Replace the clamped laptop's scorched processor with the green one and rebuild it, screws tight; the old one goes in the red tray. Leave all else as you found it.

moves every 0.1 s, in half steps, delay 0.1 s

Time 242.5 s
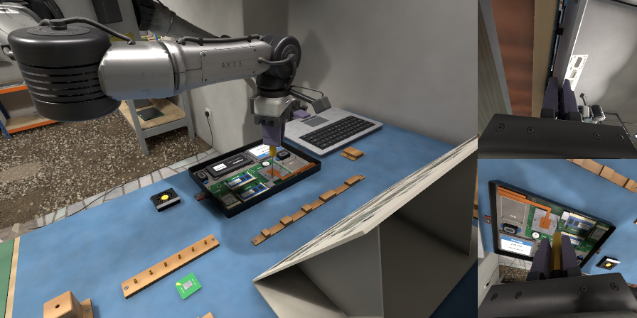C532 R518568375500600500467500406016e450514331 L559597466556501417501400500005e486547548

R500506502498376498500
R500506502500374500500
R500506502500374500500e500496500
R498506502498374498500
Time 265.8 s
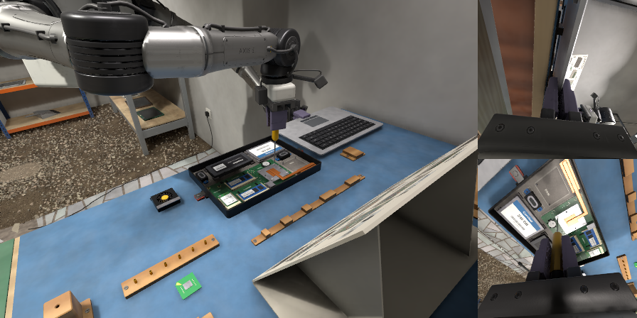C532 R522567392500600500512500401016e459511341 L559597466556501417501400500005e486547549

R500500496500622500500
R498500496500622500500e496506496
R498500496500622500500
R498500498500624500500e496502496
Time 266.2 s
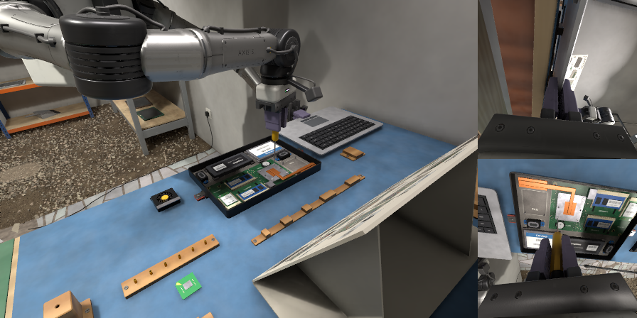C532 R521567392500600500430500429016e459512341 L559597466556501417501400500005e486547548

R496502500500624500500
R496500500500614500500
R498506500500572500500e498504498
R500512500500520498500
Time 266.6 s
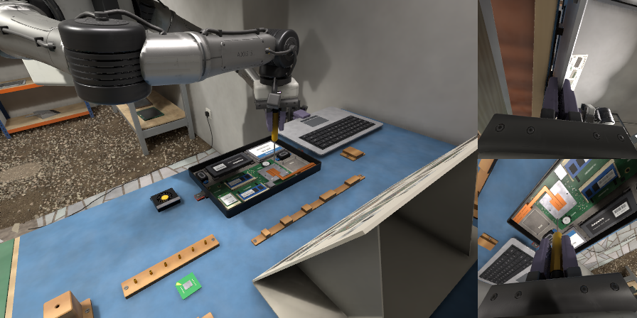C532 R521568392500600500400500504016e458513340 L559597466556501417501400500005e486547548

R502508500500456498500
R504506500500406500500
R504506500500382500500e502496502
R502506502500376498500
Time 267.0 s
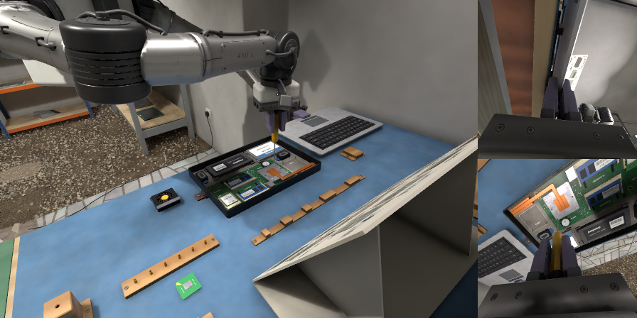C532 R521568392500600500406500466016e458513340 L559597466556501417501400500005e486547548

R502506502500374498500
R502506504500374498500e502492502
R500506504498374500500
R500506504498374498500
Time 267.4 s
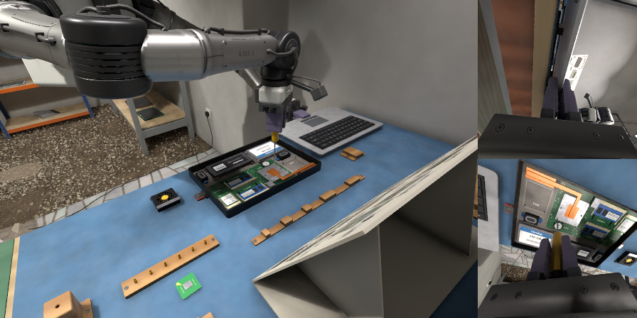C532 R522568392500600500468500405016e459512341 L559597466556501417501400500005e486547548

R500506502500376500500
R498506502500376500500e500496500
R498506502498374498500
R498506502498374498500
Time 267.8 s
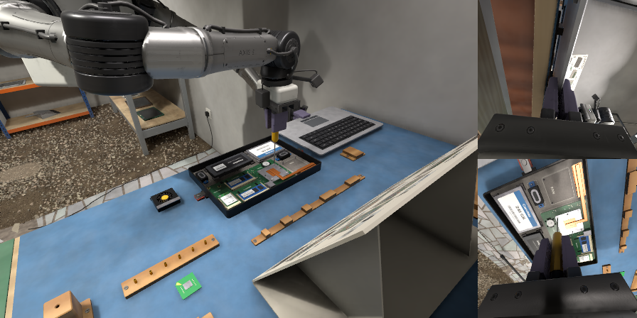C532 R521568393500600500554500416016e459511341 L559597466556501417501400500005e486547548

R498506500498376500500e500498500
R498506500500376500500
R496506500500374498500
R496506498498374498500e498492496
